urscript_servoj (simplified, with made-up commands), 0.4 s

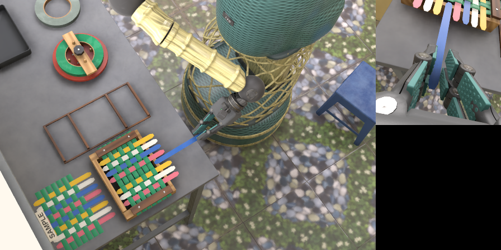R joints 109 -8 77 115 63 99 129, 540 283 72, 75 -6 -66, -8 -100 0, 16. Torso joints 486. Base. Camera 1064 710 1684, -29 -27 -92, -79 61 7
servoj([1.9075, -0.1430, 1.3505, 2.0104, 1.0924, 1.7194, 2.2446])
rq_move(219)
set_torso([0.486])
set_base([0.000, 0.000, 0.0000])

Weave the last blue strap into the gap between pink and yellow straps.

servoj([1.8936, -0.1454, 1.3316, 2.0045, 1.0772, 1.7095, 2.2488])
rq_move(225)
